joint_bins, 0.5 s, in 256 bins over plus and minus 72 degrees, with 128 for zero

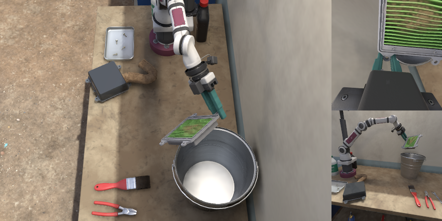R joints -6 37 45 10 65 20, 626 154 427, 62 44 -64, -35 -58 -74, 17. Camera 1143 -10 1437, -47 0 -88, 2 100 -1

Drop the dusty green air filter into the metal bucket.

114 147 104 124 109 156 0
